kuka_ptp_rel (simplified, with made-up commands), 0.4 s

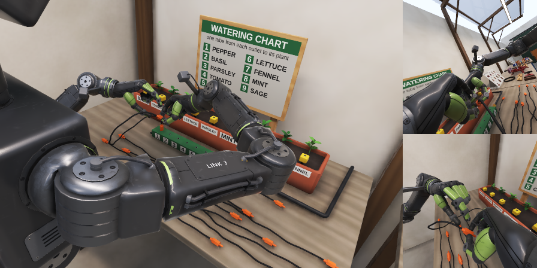R joints 81 30 -82 87 117 -52 9, 458 45 203, -52 41 -75, 63 77 -1, 2, tips 18 34 106, 18 57 108, 6 45 63, -10 43 56, -22 41 51. L joints 19 27 -8 118 87 -56 -24, 451 71 240, 23 -74 -63, -43 51 -74, 22, tips 15 -21 125, 15 -73 125, 6 -43 74, -10 -40 66, -21 -39 59. Torso joints 413. Base. Camera -97 -470 664, 70 45 -56, 58 -81 8

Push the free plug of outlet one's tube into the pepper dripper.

R: PTP_REL {A1 -0.01, A2 -0.06, A3 0.00, A4 -0.11, A5 0.02, A6 -0.03, A7 -0.04}
R: GRIP(0.0)
L: PTP_REL {A1 -7.34, A2 -5.37, A3 -0.74, A4 2.49, A5 -7.72, A6 8.55, A7 2.89}
L: GRIP(11.3)
L: SET_thumb({thumb_x 0.1, thumb_y -1.3, thumb_z -1.0})
L: SET_index({index_x 0.1, index_y 2.4, index_z -1.0})
